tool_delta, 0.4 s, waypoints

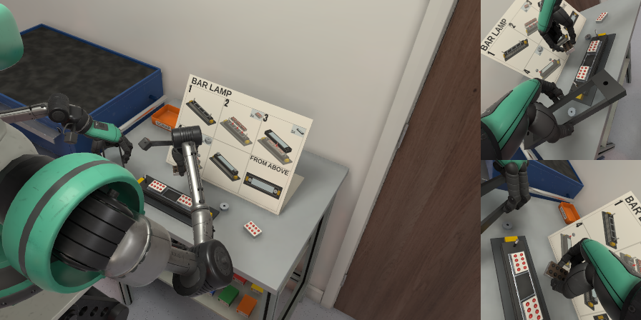R -131 827 870, 1 100 0, -19 0 98, 14, tips 15 26 124, 15 66 125, 6 45 63, -10 43 56, -22 42 51. L -330 829 893, 1 100 0, -94 1 -33, 47, tips 16 -16 124, 24 -78 125, 7 -78 125, -10 -43 56, -22 -42 51. Base. Camera 939, 3 67 74, 100 -5 0

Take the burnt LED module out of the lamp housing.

R474519538500501468486t501518495i503483495m500500500r500500500l500500500 L500500500500500500485t503458485i497524494m499521494r500501500l501500500 B500500500
